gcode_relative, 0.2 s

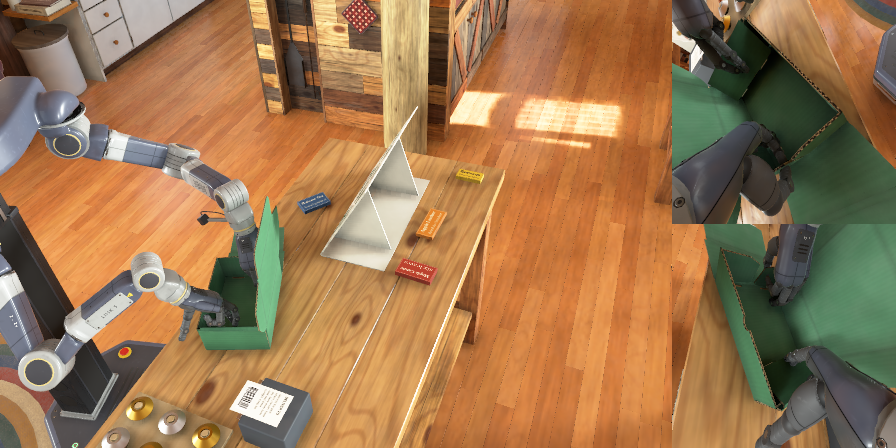R 514 -129 68, 0 -25 -97, 76 62 -16, 96, tips 17 -18 121, 24 109 123, 8 109 124, -9 40 66, -21 40 59. L 572 114 35, 19 39 -90, -18 91 36, 24, tips 18 -37 108, 19 -52 106, 9 -100 125, -12 -107 121, -28 -100 104. Base. Camera 1070 -938 1169, -19 73 -66, 98 18 -9

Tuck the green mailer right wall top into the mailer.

T1 G91 G1 X2.6 Y-5.2 Z2.3 A-1.3 B2.0 C6.3 S96.0
T1 M100 (middle) 0.3 -1.0 0.8
T2 G91 G1 X0.2 Y-0.2 Z1.2 A0.3 B0.9 C0.1 S9.3
